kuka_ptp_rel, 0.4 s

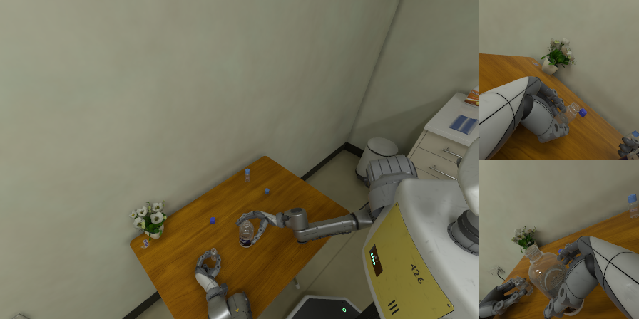R joints -28 20 -11 108 -41 -13 132, 460 -324 72, 72 54 -43, 60 -80 0, 89, tips 9 -6 134, 25 100 135, 7 100 135, -11 100 132. L joints 49 8 -92 59 76 21 65, 594 -224 32, -21 -95 -25, -97 22 0, 22, tips 15 -28 135, 27 -66 136, 7 -66 136, -12 -47 60. Torso joints 749. Camera 456 247 1017, 4 -74 -67, -100 -5 0

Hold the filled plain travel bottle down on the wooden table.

R: GRIP(90.7)
R: SET_thumb({thumb_x 0.0, thumb_y 2.7, thumb_z 0.0})
L: GRIP(7.1)
